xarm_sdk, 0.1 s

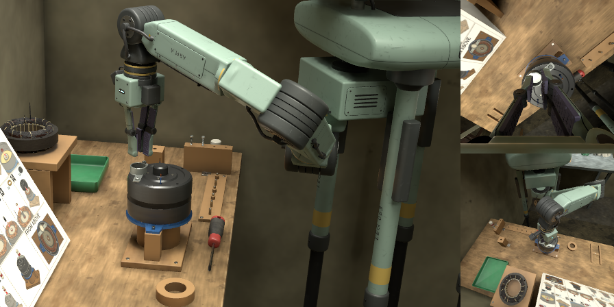R 599 -32 217, 0 0 -100, -93 -37 0, 14. Base. Camera 954 1372 768, -34 -87 -36, -94 34 6
arm.set_servo_cartesian([598.8, -31.8, 216.6, -179.7, -0.1, -68.1])
arm.set_gripper_position(102)
base.move(0.0, 0.0, 0.0)

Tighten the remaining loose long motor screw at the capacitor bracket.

arm.set_servo_cartesian([593.5, -42.6, 215.6, -180.2, 0.0, -46.1])
base.move(-0.1, 0.0, 0.0)
